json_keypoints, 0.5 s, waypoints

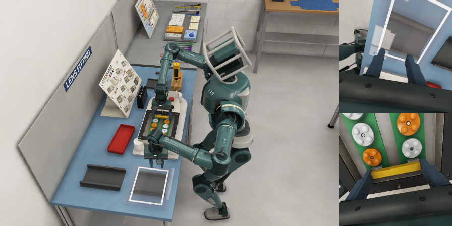R 399 -21 95, 0 0 -100, 99 -13 0, 91. L 401 417 175, 1 -1 -100, 100 0 1, 41. Base. Camera 292 1318 1364, 3 -73 -68, -100 -3 -2
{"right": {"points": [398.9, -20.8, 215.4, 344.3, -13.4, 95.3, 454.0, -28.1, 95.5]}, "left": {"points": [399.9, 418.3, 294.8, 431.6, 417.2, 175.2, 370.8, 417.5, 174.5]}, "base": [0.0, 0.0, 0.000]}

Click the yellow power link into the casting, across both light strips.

{"right": {"points": [399.2, -22.4, 214.5, 337.4, -13.4, 94.3, 462.0, -30.3, 94.8]}, "left": {"points": [400.0, 418.2, 294.8, 431.6, 417.1, 175.1, 370.9, 417.4, 174.5]}, "base": [0.0, -0.3, 0.000]}
